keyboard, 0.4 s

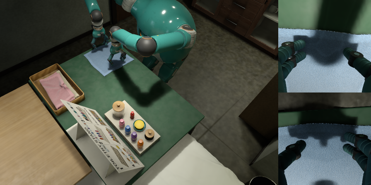R -223 1017 1129, 0 100 0, 75 0 66, 65, tips 0 -42 146, 12 41 147, -12 41 147. L -96 1014 979, 0 100 0, -76 0 -65, 65, tips 0 42 146, 12 -40 147, -12 -41 147. Base. Camera 1057, 4 81 58, 100 -5 0

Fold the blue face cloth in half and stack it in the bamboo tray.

R> f19 L> f19 s1
